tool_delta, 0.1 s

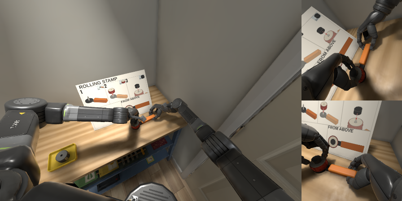R 13 641 471, -50 83 -27, -47 0 88, 22, tips 15 29 124, 23 66 125, 6 66 125, -11 43 56, -22 42 50. L -101 605 406, 1 100 0, -18 0 -98, 37, tips 15 -21 124, 24 -72 125, 6 -73 126, -10 -40 66, -22 -39 60. Base. Camera 660, 0 71 70, 100 0 0

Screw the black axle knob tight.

R500500500500500500485t504531487i498484495m500487494r500499500l500500500 L501499501500499446499t500499500i500500500m500500500r500500500l500500499 B500500500
